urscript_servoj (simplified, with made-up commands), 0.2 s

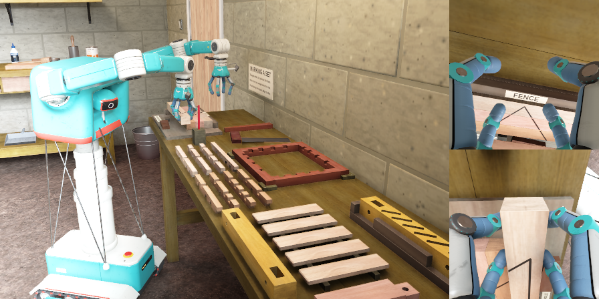R joints 110 24 -85 80 -70 83 90, 450 21 89, -4 1 -100, -97 24 4, 51, tips 0 -32 122, 32 0 122, 0 33 122, -32 0 122. L joints 94 69 -75 85 -78 95 35, 528 343 134, 0 0 -100, 100 -2 0, 69, tips 0 41 123, 41 0 123, 0 -41 123, -41 0 123. Torso joints 313. Base. Camera 1034 -1607 508, -23 92 -31, 97 24 -2
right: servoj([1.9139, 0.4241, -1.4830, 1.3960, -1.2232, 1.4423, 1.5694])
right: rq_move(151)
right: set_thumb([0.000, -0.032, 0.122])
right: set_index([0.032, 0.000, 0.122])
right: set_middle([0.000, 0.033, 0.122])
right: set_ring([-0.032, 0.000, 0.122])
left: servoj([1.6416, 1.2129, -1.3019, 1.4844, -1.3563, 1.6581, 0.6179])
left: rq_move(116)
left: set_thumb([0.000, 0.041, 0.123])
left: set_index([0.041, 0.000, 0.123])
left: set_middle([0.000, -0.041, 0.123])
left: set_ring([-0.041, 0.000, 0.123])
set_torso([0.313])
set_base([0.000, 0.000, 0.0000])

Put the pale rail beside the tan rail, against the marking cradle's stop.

right: servoj([1.8912, 0.4209, -1.4899, 1.4068, -1.2351, 1.4124, 1.5824])
right: rq_move(181)
right: set_thumb([0.000, -0.006, 0.111])
right: set_index([-0.007, -0.004, 0.101])
right: set_middle([0.001, -0.007, 0.096])
right: set_ring([0.008, -0.004, 0.095])
left: rq_move(117)
set_base([0.000, 0.000, -0.0001])
